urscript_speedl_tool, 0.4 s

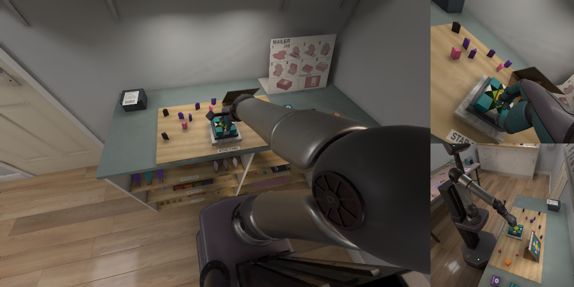R 53 493 448, 1 100 2, -21 -2 98, 13, tips 15 33 124, 24 61 126, 6 61 125, -10 40 66, -22 41 58. Base. Head -12 54. Camera 1418, 0 81 58, 100 0 0

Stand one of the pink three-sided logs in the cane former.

speedl(in_tool([0.024, 0.130, -0.006, 0.04, -0.01, 0.58]), a=5)
rq_move(191)
set_thumb([0.000, 0.000, 0.000])
set_index([0.000, 0.000, 0.000])
set_middle([0.000, 0.000, 0.000])
set_ring([0.000, 0.000, 0.000])
set_little([-0.001, -0.003, 0.002])
set_base([0.000, 0.000, 0.000])
set_head([0.00, 0.00])
